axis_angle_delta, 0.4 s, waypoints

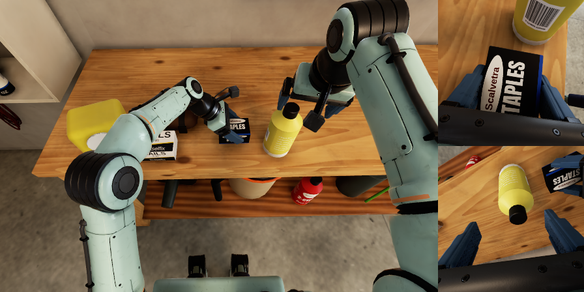R 346 -201 1190, 33 -9 -94, 25 97 0, 94. L 442 -71 979, 1 -64 -77, -100 -2 0, 73. Camera 26 -2 1540, 53 -1 -85, -2 -100 0

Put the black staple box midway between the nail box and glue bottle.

right position: 0.0 0.0 0.0
left position: -3.8 5.3 -2.1; rotation: -0.02 0.60 -0.80 0.8; gripper: 6.8
